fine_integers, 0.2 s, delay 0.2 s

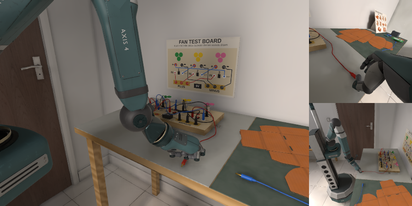R 372 -343 25, 46 5 -89, 12 -99 0, 10, tips 18 29 106, 18 65 107, 6 43 75. Base. Camera -124 -415 364, 90 30 -31, 31 -95 -3
37158,-34304,2500,-30213,-1803,-7356,1017,1751,2888,10617,1768,6495,10733,569,4315,7463,0,0,0

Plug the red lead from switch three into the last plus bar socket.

38622,-33862,494,-30113,-2182,-7381,128,1751,3234,10552,1827,6100,10662,626,4307,7363,9,0,1
